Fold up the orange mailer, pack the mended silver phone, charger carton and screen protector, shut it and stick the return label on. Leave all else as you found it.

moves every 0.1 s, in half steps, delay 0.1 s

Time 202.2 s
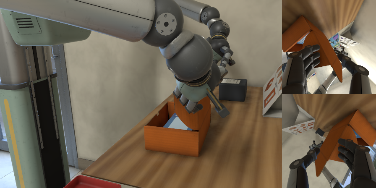C516 R535544404530549582419559495049t500466645i523533647m500533647r477533647e437480343 L558544470471549418559441445050t500535645i523467646m500467646r477467647e525478581

R496498502 L498500498
R496498504
Lr500499500
L496498500
hold
hold
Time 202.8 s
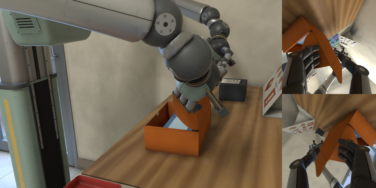C516 R535544405530549582419559495049t500466645i523533647m500533647r477533647e437480343 L558544470471549418559441444050t500535645i523467646m500467646r477467647e525478581

hold
R479502521506504504500 L475500491496502508500
R462504540512508507500 L453504483495506514500
R465502548510506503500 L448502473494504506500
R479500547504504494500r500499500 L454500467494502494500r500501500
R489500545497502488500r500498500 L462502474493500486500
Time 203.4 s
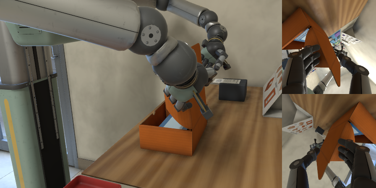C516 R529545412532545583418557501049t500466645i523533647m500533647r477535647e431483342 L550545466467545417560442445050t500535645i523467646m500467646r477465646e525481581

R488504537493500482500r500497500 L469506488491500482500r500502500
R476508527488500469500 L466510504486500471500
R463512522486500461500r500499500 L461512512486500465500
R469510516490502473500 L471508510490500475500i500501501
Rr500501500
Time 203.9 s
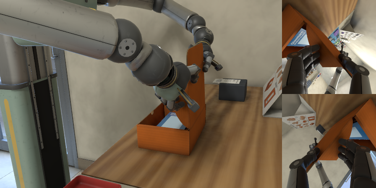C516 R523547420543544579434575495050t500465645i523534647m500533647r477532647e423485340 L541547465476544413545425450051t500535645i523466646m500467646r477467647e520482588

hold
Ri500498500 L502500498498500500500t500499500
Rt500500499 Li500502500
hold
Lt500498500
